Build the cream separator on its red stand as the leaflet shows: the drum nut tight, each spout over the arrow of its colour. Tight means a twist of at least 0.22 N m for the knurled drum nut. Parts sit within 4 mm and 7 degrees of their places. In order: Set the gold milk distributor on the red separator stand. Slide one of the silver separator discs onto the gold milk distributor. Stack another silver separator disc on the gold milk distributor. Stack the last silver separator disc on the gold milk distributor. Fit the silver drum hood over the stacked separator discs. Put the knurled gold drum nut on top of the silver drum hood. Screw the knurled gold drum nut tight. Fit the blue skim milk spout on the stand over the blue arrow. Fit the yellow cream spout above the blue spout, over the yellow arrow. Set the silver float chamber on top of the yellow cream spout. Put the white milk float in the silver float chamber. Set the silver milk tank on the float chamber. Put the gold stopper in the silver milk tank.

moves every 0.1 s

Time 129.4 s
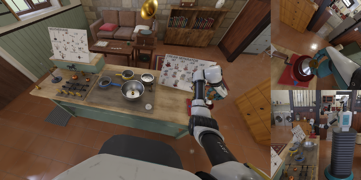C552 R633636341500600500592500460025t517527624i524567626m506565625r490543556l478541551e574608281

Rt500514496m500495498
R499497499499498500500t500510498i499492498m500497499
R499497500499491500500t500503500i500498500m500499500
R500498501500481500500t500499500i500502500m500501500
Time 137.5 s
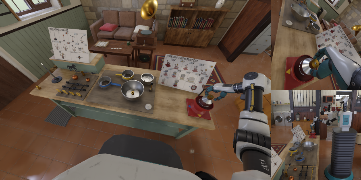C552 R633636342500600499429500570039t515520625i523573625m506574625r490540566l479539560e605597262

R497497499501472501500
R497497498500483500500
R499497497500488499500
R499497499500489499500
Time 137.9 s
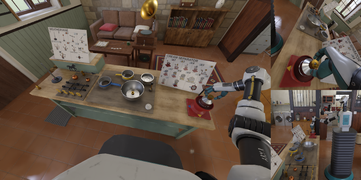C552 R633636342500600500413500550039t515520625i523573625m506574625r490540566l479539560e603590273

R499498499500489500500
R498498499500488500500
R498498499500488499500
R498498499500490499500
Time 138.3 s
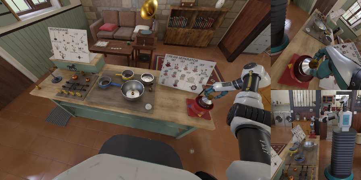C552 R633636342500600500406500535039t515520625i523573625m506574625r490540566l479539560e600582281

R497497498500492500500e495455525
R496497497499495500500e496463517
hold
hold
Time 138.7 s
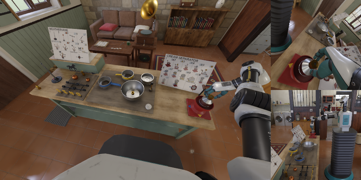C552 R633636342500600499404500529039t515520625i523573625m506574625r490540566l479539560e599570288

hold
hold
R497498497
Rt500506500i500496500m500495500e501507496
Re502516492
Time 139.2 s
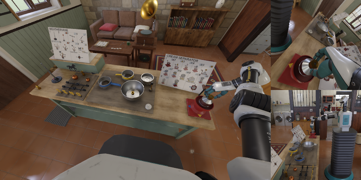C552 R633636342500600499404500529033t515523625i523571625m506571625r490540566l479539560e599571288

R497498496t500506500i500496500m500495500
R497498496500501500500t500502500i500496500m500495500
R497497497501502500500t500500499i500496501m500495500
R497498497501502500500i500498500m500500499
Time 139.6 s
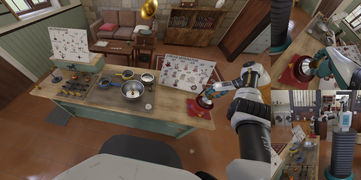C552 R633636342500600500405500531028t514524625i524567626m506567626r490540566l479539560e599578284

R498498497500506500500t502517496i499495498m500494497r500500499l500500499
R499498498500513500500t504532490i499488496m500487495r500500497l500500497
R499498498500521499500t506540483i498483494m499481492l501500497
R498498498500528500500i498482494r500500497l501501497
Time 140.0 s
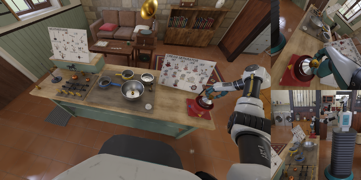C552 R633636341501600499414501550024t514528624i524567625m506566625r490540563l479539557e602588276

R497498498500532500500i497481493m499480491r500500497l501501497
R497498498500536500500m500481492r500500497
R497498498501542500500r500500497l500500498
R497498498501547500500
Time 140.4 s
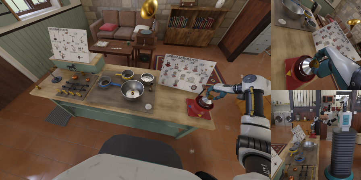C552 R632636341500600499452501588023t513528624i524567625m506567625r490540560l479540554e606599257

R497498498500549500500r500501497l500500498
R498498499500547500500
R498497499501539499500
R498497499501532499500t509537484m500480491r500501499l500501499
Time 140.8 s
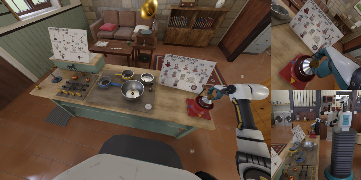C552 R632636341500600500510500599023t512529624i524567625m506567626r490541557l479540552e604607245

R498497499500529500500
R498497499499529500500
R498497499499529499500r499501499l500501499
R498497499500528499500
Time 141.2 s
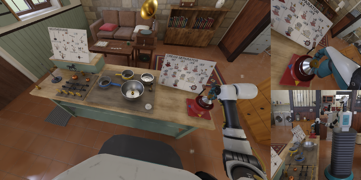C552 R632636341500600500548500588023t511529624i525567625m507568626r490542556l478541551e597613247

R499497499500528499500t511536484m498478490r500502499
R499497499499529499500
R500497499499530500500t514536484i496481493m498477490r500501500
R500497499499527500500
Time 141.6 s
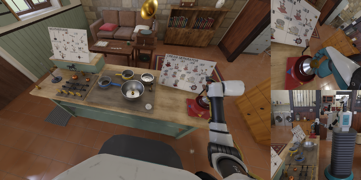C552 R632636341499600501578500563023t507530623i525566625m507568626r490543556l478542551e588617254

R500497498499521499500t517536484
R500497498499514499500
R499498499500500500500t520536483
hold
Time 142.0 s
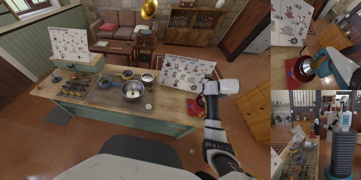C552 R632636341499600501583500556023t507530623i524566625m507568626r490543556l478542551e585618258

Rt522537482m498477489
R499498499
hold
Rt519536484m497477490
Rt511518495i498491498m498489496
R499497499t500499500i500501500m501500500
Rt500498500i500502500m501502500
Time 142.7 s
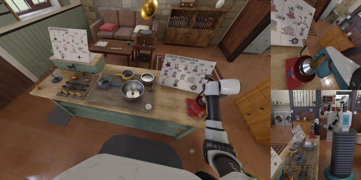C552 R632636342499600501583500556025t507529623i525567625m508569626r490543556l478542551e585618257

R499497499t501496500i500504500m501504500
Rt503487500i500511500m500510499r500498502l500499502
Rt506487500i499513500m499510499r500497504l500499503
R496491499t505492501i499506500m498503500r500498507l501497504
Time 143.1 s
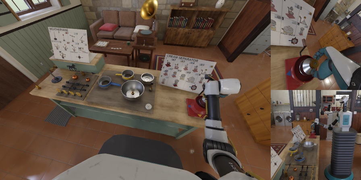C552 R632635342499600501583500555046t510517624i525578625m508579625r490541558l478541553e585618258

R491480499t504499500i499499500l501499505
R484477498500496500500t502501500r500499503
R479484497500490500500r500500502l500500503
R478493496500485500500r500500502
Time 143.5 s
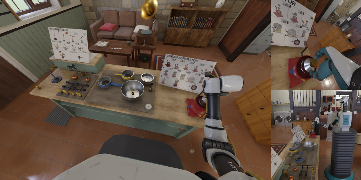C552 R627629341499600501580500560047t514516624i524577625m507578626r490540564l478539558e585618258

R479496496500482500500r500500502l500500502
R480497496500481500500
R481498497500481500500
R481498497500482500500
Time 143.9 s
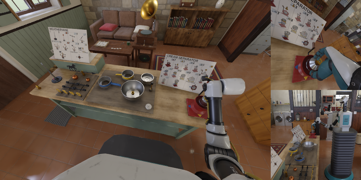C552 R619628340500600500562500579047t514516624i524577625m507578626r490540566l478539560e586619253

R481498497500482500500
R485498498500486501500
R492498499
hold
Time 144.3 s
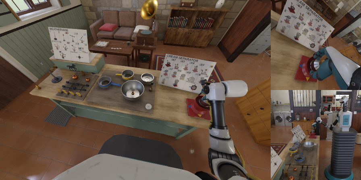C552 R614628339499600500546500589047t514516624i524577625m507578626r490540566l478539560e588619249

hold
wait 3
R500498500
hold
hold
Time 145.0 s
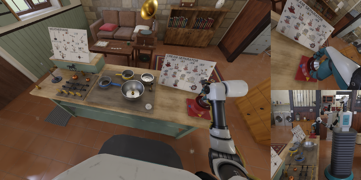C552 R614628339499600500546500589047t514516624i524577625m507578626r490540566l478539560e588619249

hold
B501501503
B502502509
B504504518
B505507528
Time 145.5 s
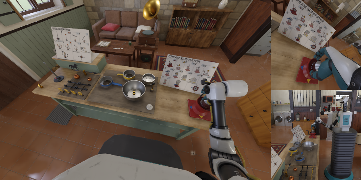C551 R614628339499600500546500589047t514516624i524577625m507578626r490540566l478539560e588619250

B507510538
B509512547
B511514554
B512515560
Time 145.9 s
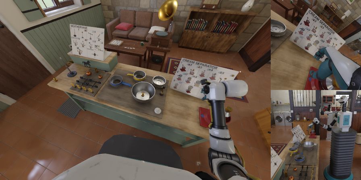C552 R614628339499600500546500589047t514516624i524577625m507578626r490540566l478539560e588619250

B513517567
B514519573
B515520577
B516520580
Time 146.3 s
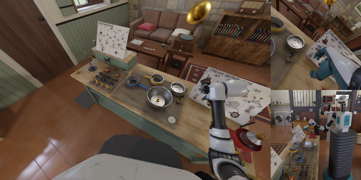C552 R614628339499600500546501589047t514516624i524577625m507578626r490540566l478539560e588619250

B516521582
B516522583
B516522584
B515521583
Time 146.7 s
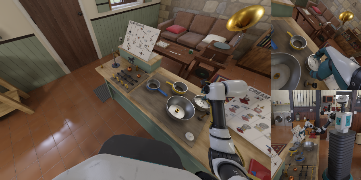C552 R614628339499600500546501589047t514516624i524577625m507578626r490540566l478539560e588619249

B515521580
B515520578
B514519573
B513517566
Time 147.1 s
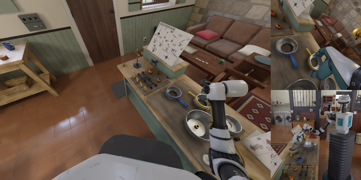C552 R614628339499600500546501589047t514516624i524577625m507578626r490540566l478539560e588619249

R499498499 B512515561
B510513554
B509512546
B508510537
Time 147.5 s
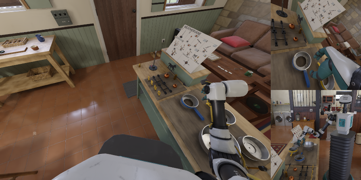C552 R614628339499600500546501589047t514516624i524577625m507578626r490540566l478539560e589619249

B506507528
B504504519
B502502510
hold
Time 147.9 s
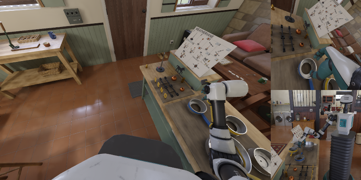C552 R614628339499600500546501589047t514516624i524577625m507578626r490540566l478539560e589619249

hold
hold
hold
R500508501499488500500
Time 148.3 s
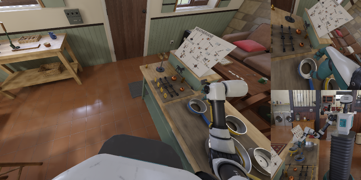C552 R614628339499600500546500589047t514516624i524577625m507578626r490540566l478539560e588619250

R502519501499475500500
R504525499498469500500
R504525499499469500500
R503524500499468500500
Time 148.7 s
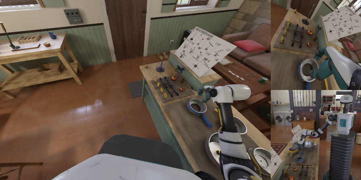C552 R615637340499600497510503599047t514516624i524577625m507578626r490540566l478539560e596615244

R502524500499468500500
R502524500499468500500
R503524500499469500500
R503524500499469499500
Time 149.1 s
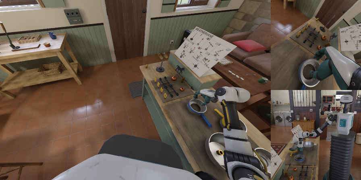C552 R617648340501600495465505594047t514516624i524577625m507578626r490540566l478539560e598612247

R503524500499469499500
R503524500499469499500
R502522500499471499500
R500513500500481499500
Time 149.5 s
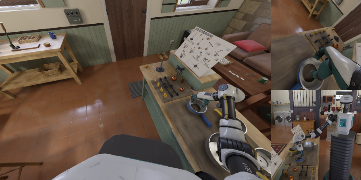C552 R619659340504600495429507570047t514516624i524577625m507578626r490540566l478539560e595610259

R499503500500492499500
hold
hold
hold
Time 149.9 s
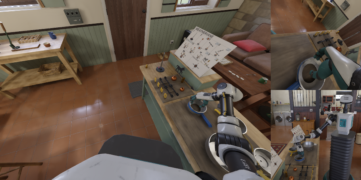C552 R619660340505600495424507565047t514516624i524577625m507578626r490540566l478539560e595609262

Rt501499501i500503500
Rt500487501i500517498m500509499r500500506l501499501
Rt500468497i499534493m499523497r498510529l501500516
R499498499t500457486i498541486m498540489r496545547l497520540
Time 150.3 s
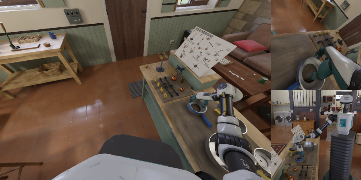C552 R619660340505600495425507565077t514501625i523596623m506588625r490540577l479538565e595609262

Rt500465484i498533484m498537487r497580533l492563537
Rt499480486i498519489r498571509l489582505
Rt501492493m499514492r502539493l493560482
Rt501497496r501516492l499525481
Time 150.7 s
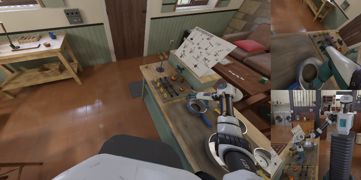C552 R619660340505600495425507565096t514465608i521630608m504626611r487621610l469618591e595609262

Ri500500499r501510494l501507492
R503492499m500501499r500506496l501503497
R509482500l500501499
R515471502
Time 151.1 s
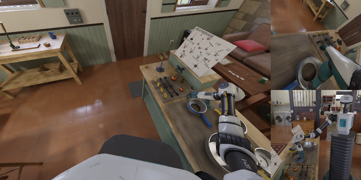C552 R621657340505600495425507565096t515464606i521630607m504630608r487630604l469625583e596608262

R519466502
R516471501501499500500
R507484500
R500494499500500499500
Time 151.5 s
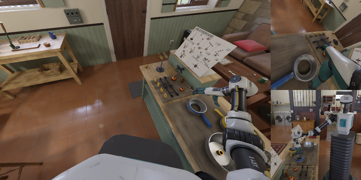C552 R627647341505600496424507565096t515464606i521630607m504630608r487631604l469625583e600602265

R498498499
hold
R499499499
R499504499e501504502
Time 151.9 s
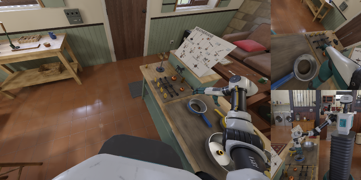C552 R627647341506600495424508565096t515464606i521630607m504630608r487631604l469625583e599602265

R499513499e501513501
R498522499e501521501
R498524499e501523501
R499520500500500500500e502521501
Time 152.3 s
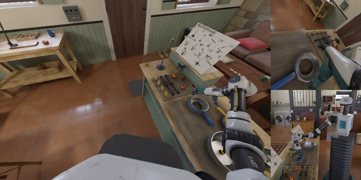C552 R626649340506600495424508565096t515464606i521630607m504630608r487631604l469625583e599603264

R499514499e504520500
R499505499e505516499
hold
hold
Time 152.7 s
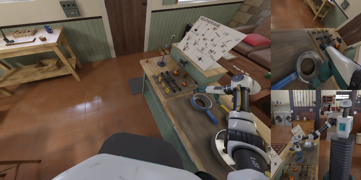C553 R626646338506600495424508565096t515464606i521630607m504630608r487631604l469625583e600603261

hold
hold
hold
R499508499
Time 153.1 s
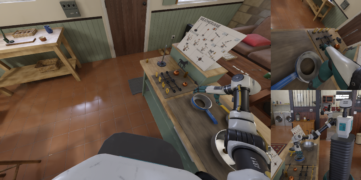C553 R626646338506600495424508565096t515464606i521630607m504630608r487631604l469625583e600602261

R499517499501500500500
R499522499
R499519499
R498515499
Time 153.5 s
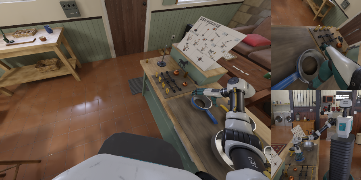C553 R626654338505600496424507565096t515464606i521630607m504630608r487631604l469625583e598604262

R499511499
R499505499
hold
hold
hold
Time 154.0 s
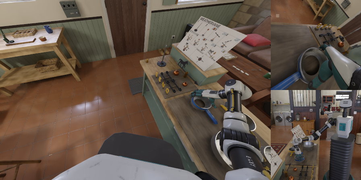C553 R626658338506600496424507565096t515464606i521630607m504630608r487631604l469625583e597604263

R498499499t500504505i500495505m500495505r500495505l501497504
R498500499
Ri500495504m500494504r500495504l501497504
Rt500503502i500494504m500494504r500495504l501496505
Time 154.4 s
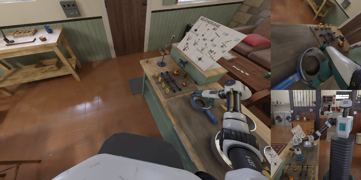C553 R626658338506600496424507565096t515468611i521625611m504625613r487626609l470622587e597605263

Rt500503502i500495504m500494504r500495504l501495505
Rt500503502i500496503m500495503r500495504l501495504
Rt500503502i500501500m500495504r500495504l501496504
Rt500503502m500496503r500495504
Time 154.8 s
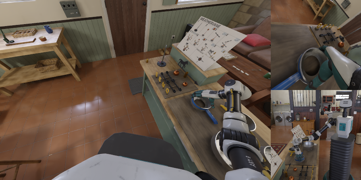C553 R626658338506600496424507565096t516472614i521621615m504619618r488619614l472616593e597605263

Rt500503502m500496503r500495504l500497503
Rt500504503m500501499r500494504l500495504
Ri500496502m500498500r500497501
Rt500512504i500491504m500494501
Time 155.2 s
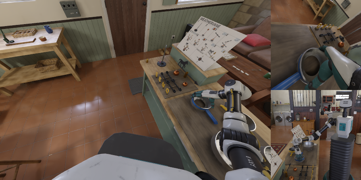C553 R626658338506600496424507565096t515475616i521621614m504618618r488613618l472611598e597604263

Rt500521507i500487506m500490503r500499500
Rt500523507i500488505m500489503r500495502
Rt500523507i500487505m500488503l500499501
R499496499m500488504r500495502
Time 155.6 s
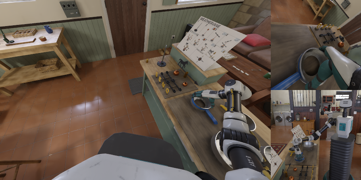C553 R626658338505600496424507565096t516478617i521617616m504617619r487612619l472610598e597604263

R502484498i500488505r501495502
R506470497500501500500m500488503r501495502
R510463495500507499500
R511466494500513500500t497522506r501494502
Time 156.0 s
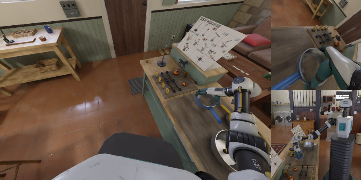C553 R629647337506600496429507570096t517478618i521617616m504617620r487612619l472609599e601603260

R512470493500517500500
R513470494500519500500
R513471494499519500500
R513471494500518500500
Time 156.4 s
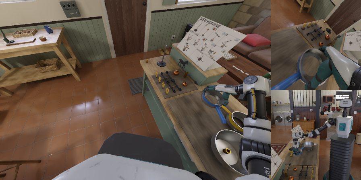C553 R635636335504600494449507586096t516478618i521617616m504617620r487612619l472609599e607600252

R513472494500518500500
R512472494500518500500t497521506m501487503
R512472494500518500500
R513471494500518500500
